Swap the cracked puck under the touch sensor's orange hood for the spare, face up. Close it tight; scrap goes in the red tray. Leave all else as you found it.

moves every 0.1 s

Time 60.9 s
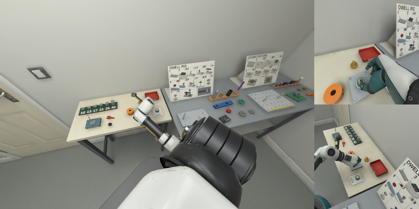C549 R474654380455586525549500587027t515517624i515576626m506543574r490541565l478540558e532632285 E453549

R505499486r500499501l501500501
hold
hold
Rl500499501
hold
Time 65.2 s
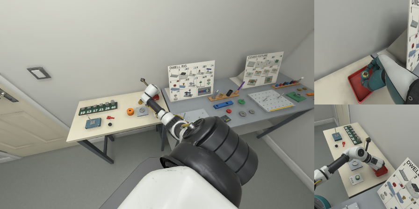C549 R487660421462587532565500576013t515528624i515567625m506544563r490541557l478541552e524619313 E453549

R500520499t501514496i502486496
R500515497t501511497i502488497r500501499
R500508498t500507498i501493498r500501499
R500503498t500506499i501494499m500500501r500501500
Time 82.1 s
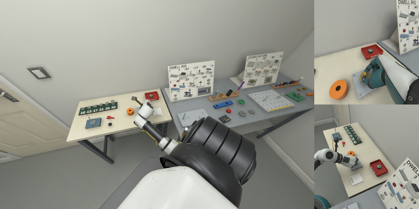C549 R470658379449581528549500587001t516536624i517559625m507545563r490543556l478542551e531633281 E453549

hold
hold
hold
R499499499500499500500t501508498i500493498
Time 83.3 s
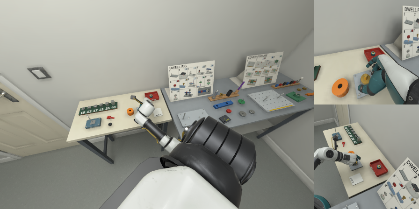C549 R469653379451584523536496593043t515508624i515587625m507544570r490541561l478540556e533632283 E453549

R485483499504470487500m500499505l501499504
R481492498505467486500r500499505l500500502
R479497498505466485500r500500502
R478500498505465485500l500500501
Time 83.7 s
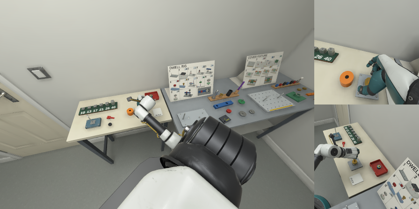C549 R462651378461592508491488599045t515506624i515588625m507543574r490540566l478539559e533631289 E453549

R478500498504465485500
R478500497504465485500
R479500497504466485500
R478500497505465486500
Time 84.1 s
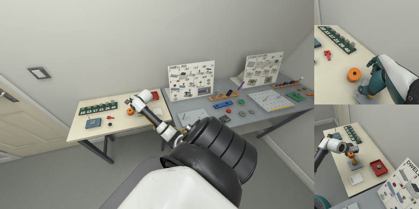C549 R454652377479598499445489583045t515506624i515588625m507543574r490540566l478539560e527628296 E453549

R478501496505466486500
R478501495505465486500
R480500495504468486500
R486499497503478491500
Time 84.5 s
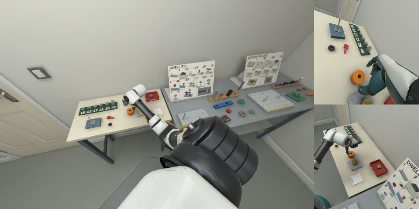C549 R447653376498600499414499550045t515506624i515588625m507543574r490540566l478539560e516625303 E453549

hold
hold
R501498499500500500500
hold
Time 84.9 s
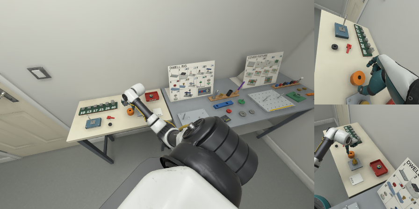C549 R447653376500600500412500547045t515506624i515588625m507543574r490540566l478539560e514624304 E453549

hold
R500510498
R501520498
R502526498
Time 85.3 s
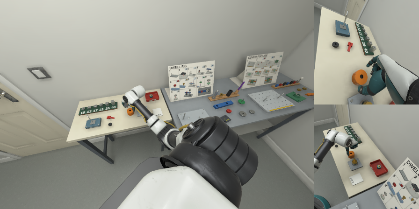C549 R447658376500600500412500547045t515506624i515588625m507543574r490540566l478539560e514624303 E453549

R501521500
R501517499
R500512499
R500506498
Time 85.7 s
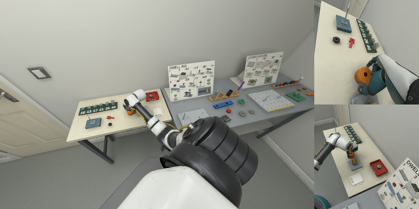C549 R447665376500600500412500547045t515506624i515588625m507543574r490540566l478539560e514625302 E453549

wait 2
R500498499
hold
Rt500512500i500488500
hold
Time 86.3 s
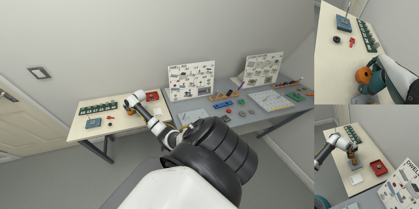C549 R447665376500600500412500547037t515511624i515582626m507543574r490540566l478539560e514625302 E453549

Rt500512500i500488500
Rt500501500i500499500
Rt501509499i501489498m500500499r500500499l500500499
Rt502521496i503477495m500500497r500500497l501500497
Rt502531493i503468492
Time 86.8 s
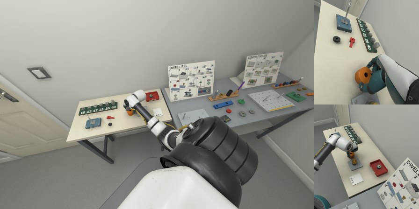C549 R447665376500600500412500547031t515515624i515577625m507543573r490540565l478539559e514625302 E453549

Ri503470492m500500497r500500497
R500492499500499500500t502532492i504468491m500500497r500500497l501500497
R500483499500497500500m500500497
R499469499501493500500m500500497r500500497
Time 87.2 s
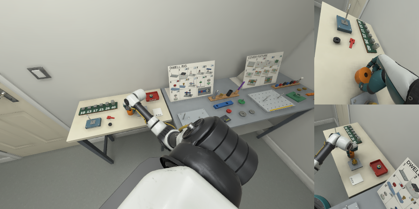C549 R447663376500600500411500545030t516515624i516577625m507543569r490540561l479539555e515625302 E453549

R500458499501490500500m500500497r500500497l500500498
R505454500500484500500
R514458501499475500500m500500497r500501497l500500498
R523470503499468500500
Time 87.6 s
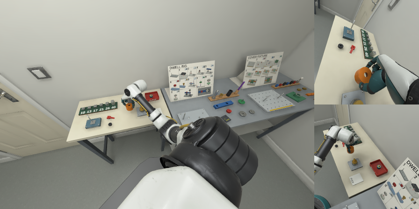C549 R449648376500600500403500526030t515516624i517577625m507543566r491540558l479539553e518620310 E453549

R528482504500464500500
R530492504500464500500m500501498r499501499l500501499
R530496504500464500500
R530499504499464500500
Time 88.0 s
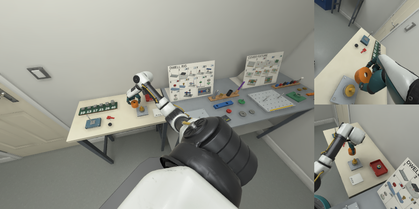C549 R458643378500600501401500484030t515516624i517577625m507544564r490541557l479540552e525612321 E453549

R528502504499463500500t503532492m500501499r500502499l500501499
R522508503499464500500
R515515501500466500500
R507520499500470500500
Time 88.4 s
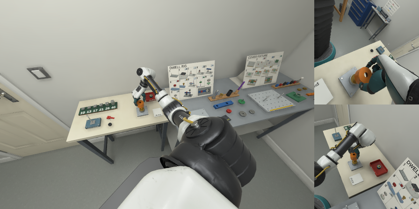C549 R469647380500600500424500435031t515515624i517577625m507545562r490543556l478541551e520605328 E453549

R502519498500475500500
R500513498500483499500
R500505498501491499500
hold
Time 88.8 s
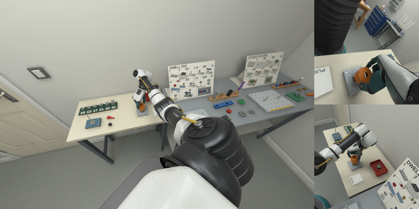C549 R470653380500600500443500418031t515515624i517577625m507545562r490543556l478541551e510601329 E453549

Rt504532491l500501500
hold
hold
hold
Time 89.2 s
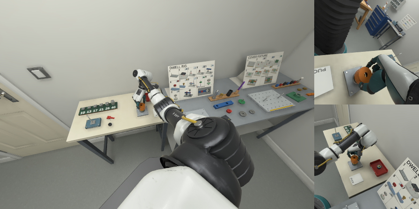C549 R470653380500600500443500418030t517516624i517577625m507545562r490543556l478542551e510601329 E453549

hold
hold
hold
R500504498
R500510498
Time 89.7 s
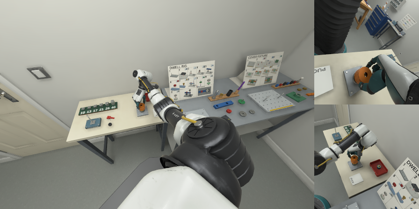C549 R470655380500600500443500418030t517516624i517577625m507545562r490543556l478542551e510601329 E453549

R500514498
R500514498
R500512498
R500509498
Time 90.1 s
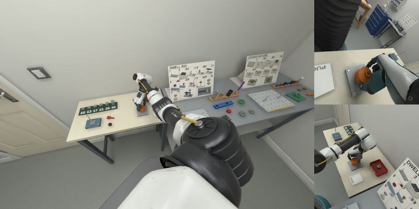C549 R470661380500600500443500418030t517516624i517577625m507545562r490543556l478542551e508601329 E453549

hold
hold
hold
R501499498500516500500t503530493i502470492
R501499498500533500500t502528494i501472493
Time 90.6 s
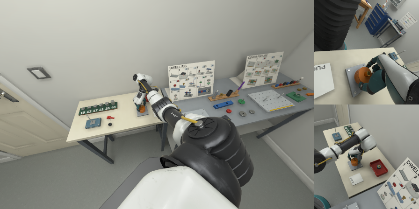C549 R470661380500600500438500421031t517516624i517577625m507545562r490543556l478542551e509602328 E453549

R501499498500544500500t501525495i500475494
R501499498500550501500t501524495i501476494
R500499498500555501500t501522496i502478496
R500499498500556501500t501521496i503479496
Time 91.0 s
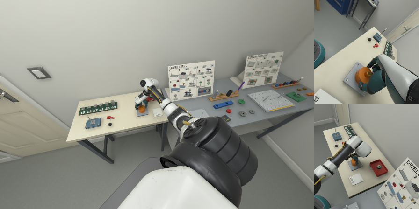C549 R469661380501600500403501475031t517515624i514577625m507545562r490543556l478542551e530614320 E453549

R500499498500554501500t501522496i503478496
R500499498500554501500
R500499498501554500500t501525495i504474494
R500499498501555500500t501526495
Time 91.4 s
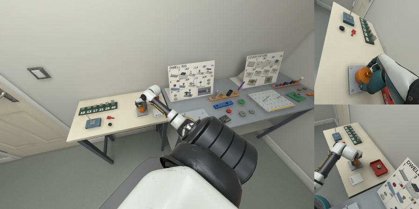C549 R470661380500600499411500545031t516516624i514578625m507545562r490543556l478542551e539622307 E453549

R499499498501557500500t501526494i503472493
R499499498500558500500i503472493
R500499499500559499500t502526494i503471493
R500499499500558499500i504472493
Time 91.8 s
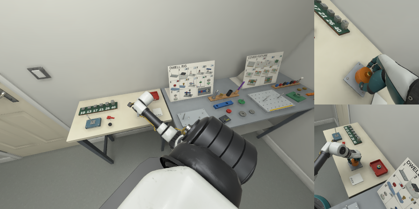C549 R470661380499600499467501594030t515516624i515578625m507545562r490543556l478542551e526629295 E453549

R500499498501559499500
R500499498501559499500
R500499498500559499500
R500498498500559499500t501525495i503473494
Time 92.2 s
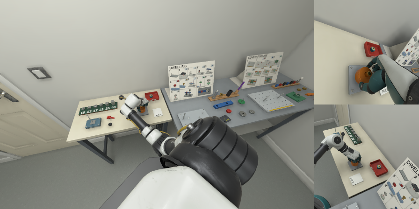C549 R470661380499600500544500590030t516516624i515578625m507545562r490543556l478542551e507627293 E453549

R500498498500559499500
R500498498499558499500
R500498498499557499500
R500498498499555499500t501523495i503475494
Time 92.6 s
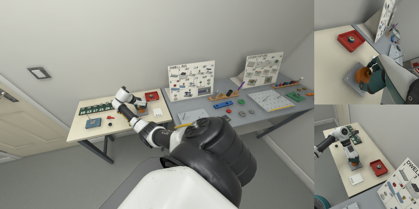C549 R470661380499600500595500532031t516516624i514578625m507545562r490543556l478542551e491615305 E453549

R500498498500552500500
R500498497500539500500
R500498497500521500500t501524495i504473494
Rt501526494i504472493
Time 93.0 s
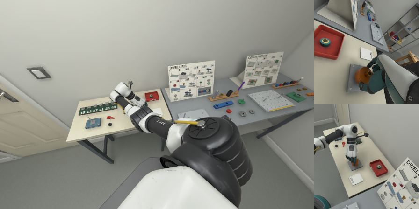C549 R470661380500600500598500480031t516516624i515578625m507545562r490543556l478542551e484601315 E453549

hold
R500498498t500527494i502471493
Rt500520497i501479496
R500498498500499500500t500506499i500494499
R500498498500497500500t500499500i501501500
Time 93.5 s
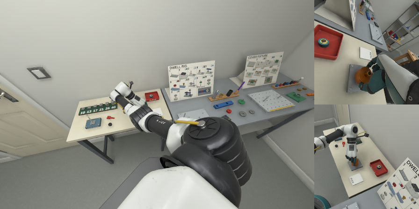C549 R470661380500600500598500479031t516515624i516578625m507545562r490543556l478542551e483601315 E453549

R500497498500493500500t500497500i501504500
R500497498500485500500t499494500i500505500m500500501
R500498499501468500500t499492500i500507500m500499505r500499502l500500503
R500499499501453500500t499495500i499505500m500499506r500498506l501498505
